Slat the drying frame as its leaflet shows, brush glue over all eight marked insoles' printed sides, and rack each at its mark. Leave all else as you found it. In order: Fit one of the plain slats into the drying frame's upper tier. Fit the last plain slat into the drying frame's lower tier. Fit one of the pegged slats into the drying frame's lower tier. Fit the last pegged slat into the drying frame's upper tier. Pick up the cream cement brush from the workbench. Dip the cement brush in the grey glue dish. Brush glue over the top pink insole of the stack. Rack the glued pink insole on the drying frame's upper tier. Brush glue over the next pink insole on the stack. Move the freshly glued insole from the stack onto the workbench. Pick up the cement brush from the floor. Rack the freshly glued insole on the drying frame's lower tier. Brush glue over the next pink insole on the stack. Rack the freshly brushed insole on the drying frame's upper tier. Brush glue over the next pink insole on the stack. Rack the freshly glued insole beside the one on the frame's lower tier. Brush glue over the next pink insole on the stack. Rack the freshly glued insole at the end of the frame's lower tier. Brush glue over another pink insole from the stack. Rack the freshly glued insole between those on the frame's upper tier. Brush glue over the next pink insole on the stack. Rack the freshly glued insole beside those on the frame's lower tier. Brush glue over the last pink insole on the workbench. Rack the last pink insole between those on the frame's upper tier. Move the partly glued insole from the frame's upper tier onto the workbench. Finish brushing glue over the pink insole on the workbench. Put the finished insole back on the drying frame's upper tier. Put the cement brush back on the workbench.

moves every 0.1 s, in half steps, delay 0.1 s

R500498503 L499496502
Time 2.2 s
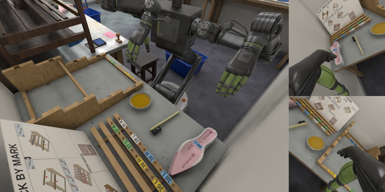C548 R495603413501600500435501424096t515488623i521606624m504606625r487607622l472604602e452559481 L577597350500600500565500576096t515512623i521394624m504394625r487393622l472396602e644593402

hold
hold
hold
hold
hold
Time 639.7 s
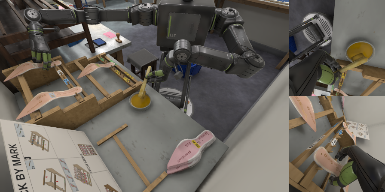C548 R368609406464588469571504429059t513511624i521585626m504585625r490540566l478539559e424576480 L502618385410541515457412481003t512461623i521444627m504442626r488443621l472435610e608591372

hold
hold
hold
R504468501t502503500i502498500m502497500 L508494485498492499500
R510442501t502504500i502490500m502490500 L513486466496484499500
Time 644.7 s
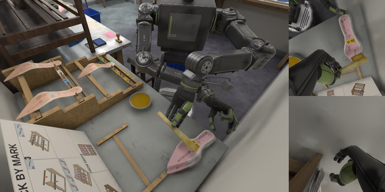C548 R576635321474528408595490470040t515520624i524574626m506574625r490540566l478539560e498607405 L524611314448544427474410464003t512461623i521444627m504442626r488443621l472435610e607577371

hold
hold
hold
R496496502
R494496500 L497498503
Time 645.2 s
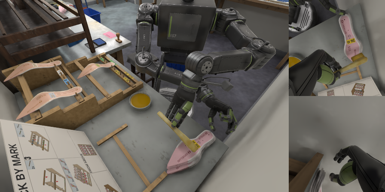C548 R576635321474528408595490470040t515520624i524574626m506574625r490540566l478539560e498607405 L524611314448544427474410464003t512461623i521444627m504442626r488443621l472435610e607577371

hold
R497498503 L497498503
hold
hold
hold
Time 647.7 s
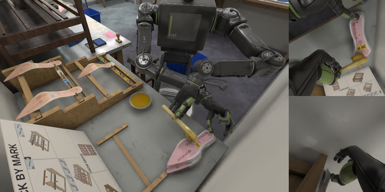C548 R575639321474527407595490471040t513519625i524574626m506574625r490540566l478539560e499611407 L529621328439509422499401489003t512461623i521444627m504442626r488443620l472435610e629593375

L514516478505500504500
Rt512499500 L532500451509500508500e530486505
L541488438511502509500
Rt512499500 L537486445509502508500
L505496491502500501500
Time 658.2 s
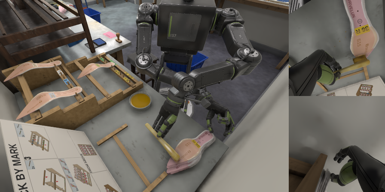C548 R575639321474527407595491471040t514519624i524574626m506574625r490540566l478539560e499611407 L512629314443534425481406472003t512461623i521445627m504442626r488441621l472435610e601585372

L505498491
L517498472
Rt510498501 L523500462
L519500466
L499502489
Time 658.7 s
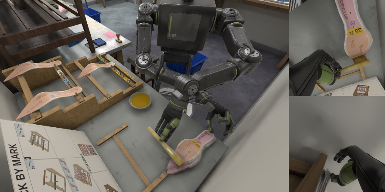C548 R575639321474527407595491471040t514519624i524574626m506574625r490540566l478539560e499611407 L515629307443534425481406472003t512461623i521445627m504442626r488441621l472435610e601585372

Rt511498501 L475504513
L463506524
L464506519
L483504501
L503500484
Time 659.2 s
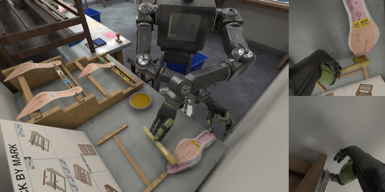C548 R575639321474527407595490471039t514520625i524574626m506574625r490540566l478539560e499611407 L509630310443534425481406472003t512461623i521445627m504442626r488441621l472435610e595586373

Rt510497500 L515498476
L515500476
L509500487
hold
hold
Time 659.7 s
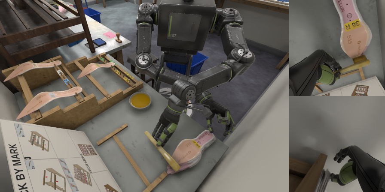C548 R575639321474527407595491471040t514519624i524574626m506574625r490540566l478539560e499611407 L511630305443534425481406472003t512461623i521445627m504442626r488441621l472435610e596586373

Rt510498500 L500498500
hold
L495498506
L488498516
L483498522
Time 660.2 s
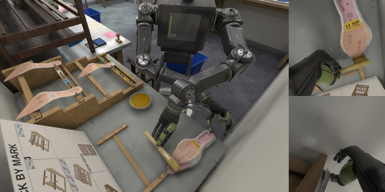C548 R575639321474527407595491471040t514519624i524574626m506574625r490540566l478539560e499611407 L510630306443534425481406472003t512461623i521445627m504442626r488441621l472435610e595586373

L480500525
hold
L502500494
L511500481
L513500476
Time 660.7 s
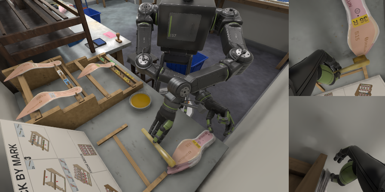C548 R575639321474527407595491471040t514519624i524574626m506574625r490540566l478539560e499611407 L509631307443534425481406472003t512461623i521445627m504442626r488441621l472435610e594586373

L508486485
L496462502
Rt510499501 L496448510500496503500
L505450510499488507500
L518460507498478511500
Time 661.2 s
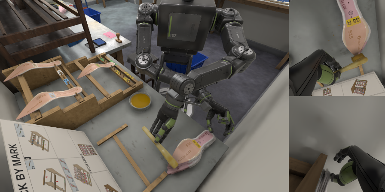C548 R575639321474527407595491471040t514520624i524574626m506574625r490540566l478539560e499611407 L510622306445533423484406471003t512461623i521444627m504442626r488443621l472435610e595582372

L525464508498472514500
L527470508497468516500
L525476508497466516500
L523482507497468516500
Rt510499500 L523488507497468516500
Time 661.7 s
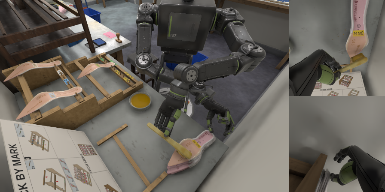C548 R575639321474527407595491471040t514520625i524574626m506574625r490540566l478539560e499611407 L518614308466523409507404472003t512461623i521444627m504442626r488443621l472435610e602581371

L523492507500466516500
L523492507500466516500
L523492507497468516500
Rt510498500 L522494506497468516500
L522492506497466516500
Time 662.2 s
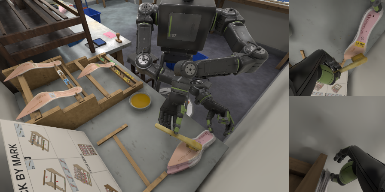C548 R575639321474527407595491470040t514519624i524574626m506574625r490540566l478539560e499611407 L525612309492518402530407480003t512461623i521444627m504442626r488443621l472435610e605582371

L520492507497466516500
L520492507497468516500
L522492506497468516500
L523492504498466517500
L522490506498466517500
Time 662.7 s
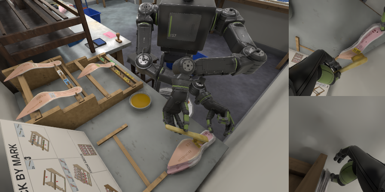C548 R575639321474527407595491471040t514519624i524574626m506574625r490540566l478539560e499611407 L533611310520517404549413495003t512461623i521444627m504442626r488443621l472435610e604584371

L522490506498468514500
Rt510499500 L523490504498468514500
L523492504497466516500
L523492504497466516500
L523498504497468516500e497496500
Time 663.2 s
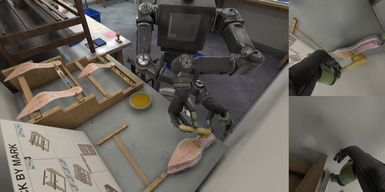C548 R575639321474527407595491470040t514519624i524574626m506574625r490540566l478539560e499611407 L540609311546520414561422514003t512461623i521444627m504442626r488443621l472435610e603586372

L526506504497468516500e501488498
L524510503497472513500e501492498
L519512503499478510500e500502500
Rt510499501 L511508502500488506500
L506502502500494503500
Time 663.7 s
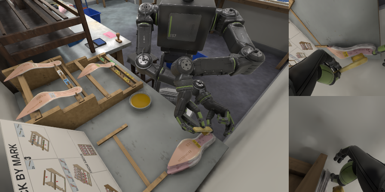C548 R575639321474527407595491470040t514519624i524574626m506574625r490540566l478539560e499611407 L546612312561525425564430530003t512461623i521444627m504442626r488443621l472435610e603585371

hold
hold
hold
hold
hold
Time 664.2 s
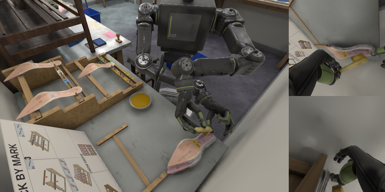C548 R575639321474527407595491470040t514520625i524574626m506574625r490540566l478539560e499611407 L547612312562525426564430530003t512461623i521444627m504442626r488443621l472435610e603585372

hold
Rt510498500
L499498502
hold
hold
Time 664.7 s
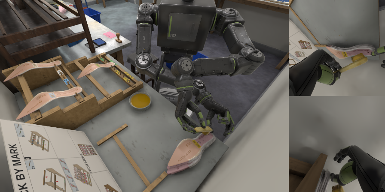C548 R575639321474527407595491470040t514519624i524574626m506574625r490540566l478539560e499611407 L546612312562525426564430530003t512461623i521444627m504442626r488443621l472435610e603585372

hold
hold
hold
hold
hold
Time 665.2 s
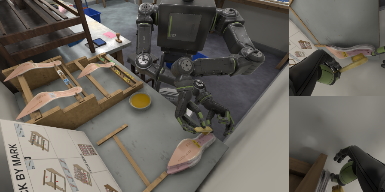C548 R575639321474527407595491470040t514519624i524574626m506574625r490540566l478539560e499611407 L546612312562525426564430530003t512461623i521444627m504442626r488443621l472435610e603585372

hold
hold
hold
hold
hold
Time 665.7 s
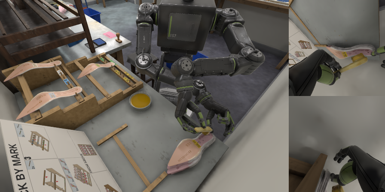C548 R575639321474527407595491470040t514519624i524574626m506574625r490540566l478539560e499611407 L546612312562525426564430530003t512461623i521444627m504442626r488443621l472435610e603585372

hold
hold
hold
hold
hold
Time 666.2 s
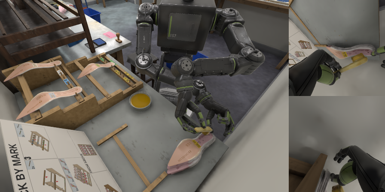C548 R575639321474527407595491470040t514519624i524574626m506574625r490540566l478539560e499611407 L546612312562525426564430530003t512461623i521444627m504442626r488443621l472435610e603585372

L498510506496500499500
L495522506493500499500
L490526499494500500500
L482522490
L464508477e456492504
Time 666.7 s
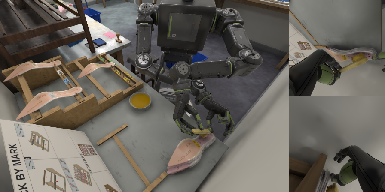C548 R575639321474527407595491470040t514519624i524574626m506574625r490540566l478539560e499611407 L544617311562522425564431533003t512461623i521445627m504442626r488442621l472435610e601588372

L447492467e438470507
Rt510499501 L438476462e426466512
L447474467
L490488496
L536508526
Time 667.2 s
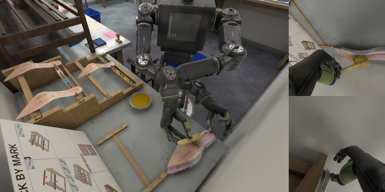C548 R575639321474527407595490471039t514520625i524574626m506574625r490540566l478539560e499611407 L533613304562522425564430533003t511461623i521445627m504442626r488441621l472435610e587582374

L562518538
L556516536
Rt510498500 L511506509
L462494477
L438480462
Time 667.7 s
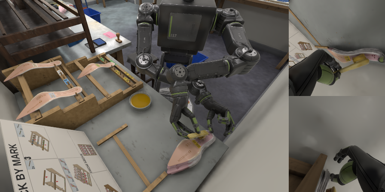C548 R575639321474527407595491470040t514519625i524574626m506574625r490540566l478539560e499611407 L539616308562522425564431533003t512462623i521445627m504442626r488442621l472435610e594584373

L445476468
L493490496
Rt509498500 L538508523
L563518537
L558516534
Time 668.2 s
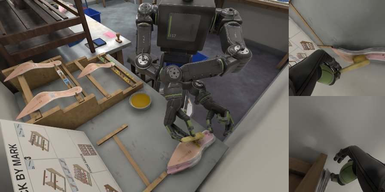C548 R575639321474527407595491470040t514519624i524574626m506574625r490540566l478539560e498611407 L540615308562522425564431533003t512461623i521445627m504442626r488442621l472435610e596584372

L513506503
L467492468
L442478454
L449476461
L491490492
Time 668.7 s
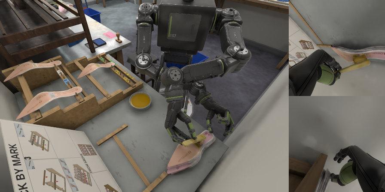C548 R575639321474527407595490470040t514520624i524574626m506574625r490540566l478539560e499611407 L534613302563522425564430533003t511462623i521445627m504442626r488441621l472435610e587582374

L537508524
L562518538
L556516536
L512506508
Rt510499500 L464492474
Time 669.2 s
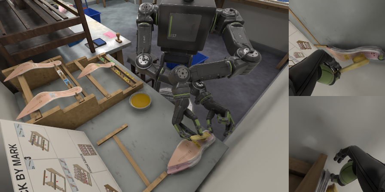C548 R575639321474527407595491470041t514518624i524574626m506574625r490540566l478539560e498611407 L544617307562522425565431532003t512462623i521445627m504442626r488442621l472435610e599585372

L439478460
Rt510500500 L445476465
L492490493
L541508520e554504486
L569518531e582508482
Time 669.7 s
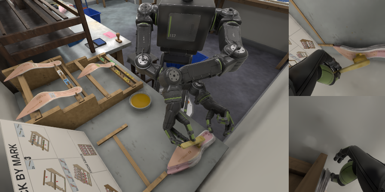C548 R575639321474527407595490470039t514520624i524574626m506574625r490540566l478539560e499611407 L538614303562522425564430533003t512461623i521445627m504442626r488441621l472435610e592583373

L562516530
Rt510499501 L513508503
L469496475
L465492480
L484494494
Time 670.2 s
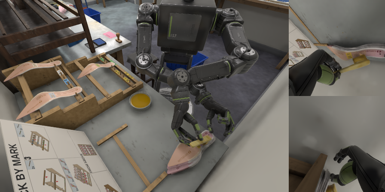C548 R575639321474527407595491470040t514520625i524574626m506574625r490540566l478539560e498611407 L541616302562522425564430533003t511462623i521445627m504442626r488441621l472435610e595583373

hold
hold
hold
hold
L475486483
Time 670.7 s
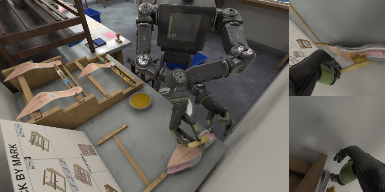C548 R575639321474527407595491470040t514519625i524574626m506574625r490540566l478539560e498611407 L541616302562522425564431533003t511462623i521445627m504442626r488441621l472435610e594583373

Rt510499500 L460478470e440478514
L488490495e487480502
L533508526e552492487
L561518540
L558516537
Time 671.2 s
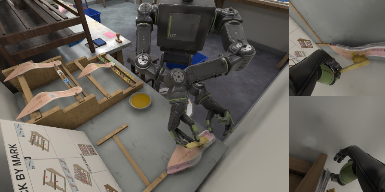C548 R575639321474527407595491470039t514520624i524574626m506574625r490540566l478539560e498611407 L543615303562522425564431533003t512461623i521445627m504442626r488442621l472435610e597580372

L512506508
Rt510499500 L462492477
L437480463
L441470464
Rt510499500 L473460485
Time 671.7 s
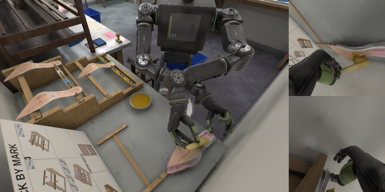C548 R575639321474527407595491470040t514520624i524574626m506574625r490540566l478539560e498611407 L536613298563522425564430533003t511462623i521445627m504442626r488441621l472435610e587579374

L502452504
L511440509500504500500
L502434507501506496500
L492430509505514488500
L487432515510522479500
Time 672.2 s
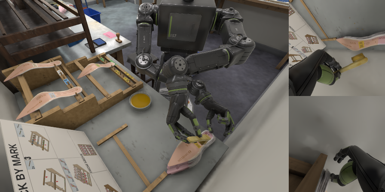C548 R575639321474527407595491470040t514519624i524574626m506574625r490540566l478539560e498611407 L535597300559521422563427528003t512461623i521444627m504442626r488443621l472435610e588571374

L487444518511526475500
Rt510499501 L486454519511526475500
L486458517511526475500
L486458517511526475500
L486460517510526477500
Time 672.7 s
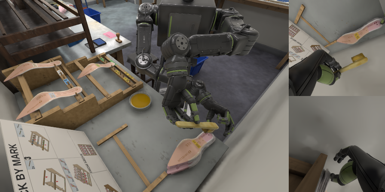C548 R575639321474527407595491470040t514519625i524574626m506574625r490540566l478539560e498611407 L531584304543518412547412505003t512461623i521444627m504442626r488443621l472435610e587563375

L486460517511526478500
L487460518513526476500
L487458518511526475500
L486458517511526475500
Rt510499500 L486458517511526475500
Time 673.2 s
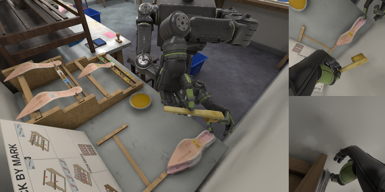C548 R575639321474527407595491470040t514520625i524574626m506574625r490540566l478539560e499611407 L527574308525520405525404486003t512461623i521444627m504442626r488443621l472435610e584555378

L486458517510528477500
L487460515510526477500
L487458515511526475500
L486458517511526475500e471462528
L487458515511526478500e471464530
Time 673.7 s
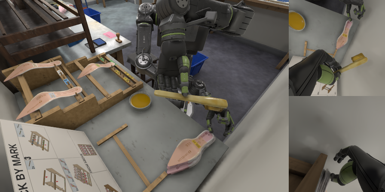C548 R575639321474527407595491470040t514520624i524574626m506574625r490540566l478539560e499611407 L522563312506527404497404473003t512461623i521444627m504442626r488443621l472435610e577547383

L488460514510524479500e467474529
L491474511507518482500
L493482508504512490500
L496490505502506494500
Rt510498500 L500490503501504496500
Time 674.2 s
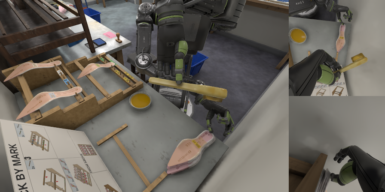C548 R575639321474527407595490470040t514520624i524574626m506574625r490540566l478539560e499611407 L519557314496533406480407468003t512461623i521444627m504442626r488443621l472435610e571543388

L500494503
hold
hold
hold
hold
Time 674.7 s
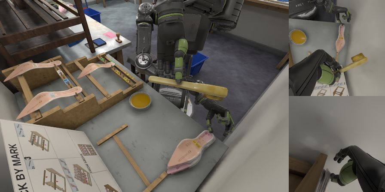C548 R575639321474527407595491471040t514519624i524574626m506574625r490540566l478539560e499611407 L519556314496533406478408468003t512461623i521444627m504442626r488443621l472435610e570543389

L503496503
hold
hold
hold
hold
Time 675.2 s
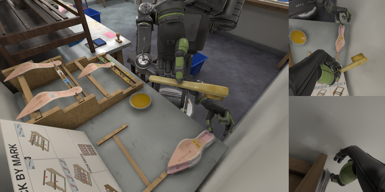C548 R575639321474527407595491471040t514519624i524574626m506574625r490540566l478539560e499611407 L519556314496533406478408468003t512461623i521444627m504442626r488443621l472435610e571542389

hold
Rt510499501 L503504503499498502500
L506510502498494506500
L511518499495488512500
L515526498494482516500
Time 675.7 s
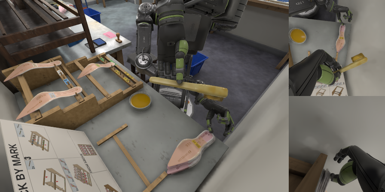C548 R575639321474527407595490471040t514520625i524574626m506574625r490540566l478539560e499611407 L520558314499531405484406470003t512461623i521444627m504442626r488443621l472435610e575543386

L518536497491478519500
L520540499490474523500
L521542497489472525500
L521540497489472525500
L520540499489474525500
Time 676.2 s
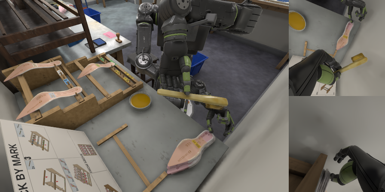C548 R575639321474527407595491471040t514519625i524574626m506574625r490540566l478539560e499611407 L526569313515523404512403479003t512461623i521444627m504442626r488443621l472435610e585549379

L520540499489474525500
Rt509499500 L520540496490474523500
L520540496490472523500
L521540497487472524500
L518540497487474524500
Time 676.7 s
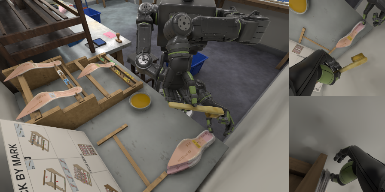C548 R575639321474527407595491471040t514519624i524574626m506574625r490540566l478539560e499611407 L532581312534518408537407495003t512461623i521444627m504442626r488443621l472435610e593556375

L520538496489474525500
L520540496490474523500
Rt509499500 L520540496490474523500
L518540497489474525500
L521542497487472524500
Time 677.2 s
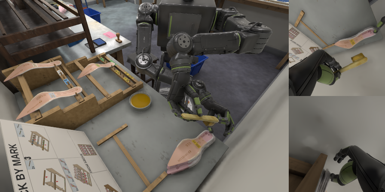C548 R575639321474527407595491470040t514519624i524574626m506574625r490540566l478539560e499611407 L538592310551519416557419516003t512461623i521444627m504442626r488443621l472435610e597564372

L523550498489474522500
L526568507491478519500
L528582511494484513500
Rt510500500 L522574514496492507500
L514556512
